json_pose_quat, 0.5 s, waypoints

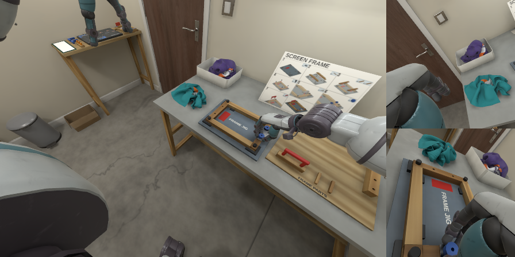R 688 -87 64, 0 0 -100, 68 74 0, 16, tips 21 40 152, 33 76 155, 9 78 154. L 541 517 445, 0 0 -100, -100 0 0, 119, tips 21 13 152, 30 -130 154, 6 -130 154. Base. Camera 198 35 601, 55 29 -78, 46 -89 0
{"right": {"position": [0.688, -0.087, 0.064], "rotation": [0.000, 0.364, 0.932, -0.003], "gripper": 0.016, "thumb": [0.021, 0.040, 0.152], "index": [0.033, 0.076, 0.155], "middle": [0.009, 0.078, 0.154]}, "left": {"position": [0.541, 0.517, 0.445], "rotation": [0.000, 0.707, -0.707, 0.001], "gripper": 0.119, "thumb": [0.021, 0.013, 0.152], "index": [0.030, -0.130, 0.154], "middle": [0.006, -0.130, 0.154]}, "base": [0.000, 0.000, 0.000]}

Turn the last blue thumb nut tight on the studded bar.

{"right": {"position": [0.688, -0.086, 0.064], "rotation": [0.003, 0.695, 0.719, -0.003], "gripper": 0.002, "thumb": [0.023, 0.051, 0.149], "index": [0.032, 0.071, 0.153], "middle": [0.008, 0.072, 0.151]}}
